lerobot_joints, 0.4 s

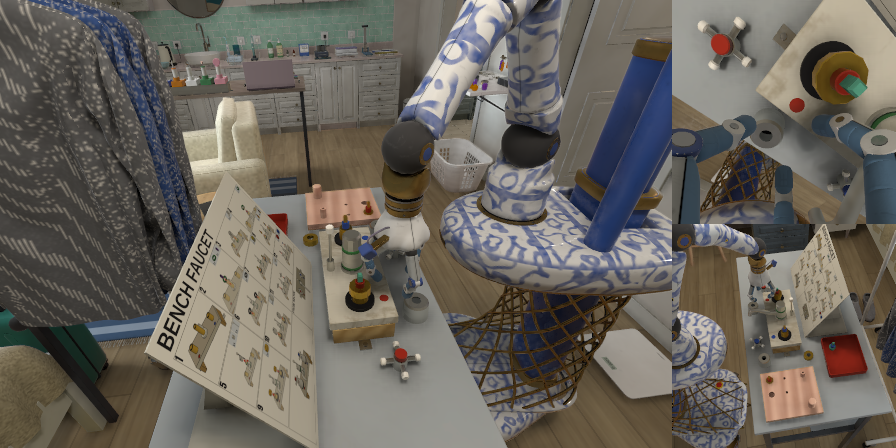R joints -38 21 4 114 -1 45 114, 369 268 106, -1 0 -100, 31 -95 -1, 57, tips 0 -37 146, 32 18 147, -31 18 146. Torso joints 519. Base. Camera 446 729 536, 6 -83 -56, -100 -4 -4
{"j1.pos": -37.7, "j2.pos": 21.1, "j3.pos": 3.6, "j4.pos": 113.9, "j5.pos": -1.2, "j6.pos": 45.2, "j7.pos": 113.8, "grip.pos": 40, "thumb_x.pos": 0.0, "thumb_y.pos": -36.5, "thumb_z.pos": 146.3, "index_x.pos": 31.6, "index_y.pos": 18.4, "index_z.pos": 146.8, "middle_x.pos": -31.5, "middle_y.pos": 18.0, "middle_z.pos": 146.2, "t1.pos": 518.8, "forward.pos": 0.0, "left.pos": 0.0, "turn_left.pos": 0.0}

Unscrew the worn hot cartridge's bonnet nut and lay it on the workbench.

{"j1.pos": -43.4, "j2.pos": 25.0, "j3.pos": -6.7, "j4.pos": 104.4, "j5.pos": 3.9, "j6.pos": 51.0, "j7.pos": 151.5, "grip.pos": 40, "thumb_x.pos": 0.0, "thumb_y.pos": -36.6, "thumb_z.pos": 146.2, "index_x.pos": 31.4, "index_y.pos": 18.4, "index_z.pos": 146.9, "middle_x.pos": -32.0, "middle_y.pos": 18.6, "middle_z.pos": 146.1, "t1.pos": 518.8, "forward.pos": 0.2, "left.pos": -0.1, "turn_left.pos": 0.0}
